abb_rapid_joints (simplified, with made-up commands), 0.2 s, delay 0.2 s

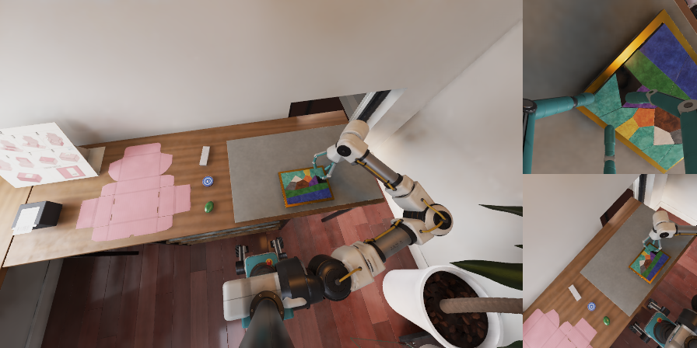R joints 107 78 -82 120 105 -99 -60, 491 -379 916, -3 12 -99, -24 96 13, 49, tips 0 -31 199, 27 15 199, -27 15 199. Torso joints 227. Base. Camera 175 -20 1725, 40 -6 -92, -17 -99 -1
MoveAbsJ [106.8,78.3,-81.8,119.8,105.4,-99.3,-60.0], v10, fine, tool0;
g_MoveTo 49.3;
Set_thumb [0.0,-31.0,199.0];
Set_index [27.0,15.4,199.1];
Set_middle [-27.0,15.3,199.1];
Set_torso [227.0];
Set_base [0.0,0.0,0.0];

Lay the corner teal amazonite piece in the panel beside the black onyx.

MoveAbsJ [111.0,79.7,-77.9,125.0,109.4,-105.6,-54.8], v200, fine, tool0;
g_MoveTo 79.2;
Set_thumb [0.0,-46.6,199.0];
Set_index [40.1,23.0,199.1];
Set_middle [-40.2,23.1,199.1];
Set_base [0.0,0.1,0.0];
